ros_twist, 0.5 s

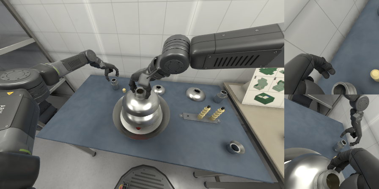R 433 80 255, 1 2 -100, 50 87 2, 52, tips 15 14 125, 24 81 126, 6 80 125, -10 43 56, -22 42 51. L 690 349 120, 0 0 -100, -87 49 0, 63, tips 15 -7 124, 24 -85 126, 6 -86 125, -10 -40 66, -21 -39 59. Base. Head 10 39. Camera 151 17 558, 66 13 -74, 17 -98 -2

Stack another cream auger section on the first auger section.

right_twist: {linear: {x: 0.018, y: -0.085, z: 0.078}, angular: {x: 0.00, y: 0.00, z: -0.18}}
right_gripper: {position: 0.058}
right_thumb: {thumb_x: 0.000, thumb_y: -0.005, thumb_z: 0.000}
right_index: {index_x: 0.000, index_y: 0.004, index_z: 0.000}
right_middle: {middle_x: 0.002, middle_y: 0.002, middle_z: 0.000}
right_ring: {ring_x: 0.000, ring_y: -0.004, ring_z: 0.011}
right_little: {little_x: 0.001, little_y: -0.004, little_z: 0.015}
left_twist: {linear: {x: 0.000, y: 0.000, z: 0.000}, angular: {x: 0.00, y: 0.00, z: 0.00}}
left_gripper: {position: 0.063}
left_thumb: {thumb_x: 0.000, thumb_y: 0.000, thumb_z: 0.000}
left_index: {index_x: 0.000, index_y: 0.000, index_z: 0.000}
left_middle: {middle_x: 0.000, middle_y: 0.000, middle_z: 0.000}
left_ring: {ring_x: 0.000, ring_y: 0.000, ring_z: 0.000}
left_little: {little_x: 0.000, little_y: 0.000, little_z: 0.000}
cmd_vel: {linear: {x: 0.000, y: 0.000}, angular: {z: 0.000}}
head: {pan: 0.00, tilt: 0.00}
